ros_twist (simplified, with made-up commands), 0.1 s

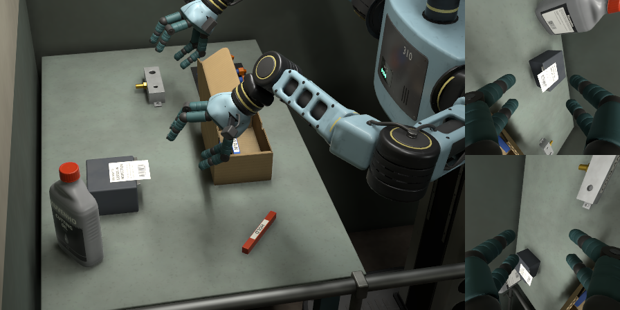R 536 -298 173, 70 9 -71, -69 -20 -70, 66, tips 19 -41 131, 19 41 131, -19 41 131, -19 -41 131. L 559 62 173, 68 -18 -71, 66 -29 70, 66, tips 19 41 131, 19 -41 131, -19 -41 131, -19 41 131. Base. Camera 761 1170 1001, -20 -77 -60, -97 23 2

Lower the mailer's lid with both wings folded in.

right_twist: {linear: {x: -0.015, y: 0.021, z: 0.001}, angular: {x: 0.00, y: 0.00, z: 0.00}}
right_gripper: {position: 0.066}
right_thumb: {thumb_x: 0.000, thumb_y: 0.000, thumb_z: 0.000}
right_index: {index_x: 0.000, index_y: 0.000, index_z: 0.000}
right_middle: {middle_x: 0.000, middle_y: 0.000, middle_z: 0.000}
right_ring: {ring_x: 0.000, ring_y: 0.000, ring_z: 0.000}
left_twist: {linear: {x: -0.010, y: -0.024, z: 0.002}, angular: {x: 0.00, y: 0.00, z: 0.00}}
left_gripper: {position: 0.067}
left_thumb: {thumb_x: 0.000, thumb_y: 0.000, thumb_z: 0.000}
left_index: {index_x: 0.000, index_y: 0.000, index_z: 0.000}
left_middle: {middle_x: 0.000, middle_y: 0.000, middle_z: 0.000}
left_ring: {ring_x: 0.000, ring_y: 0.000, ring_z: 0.000}
cmd_vel: {linear: {x: 0.000, y: 0.000}, angular: {z: 0.00}}
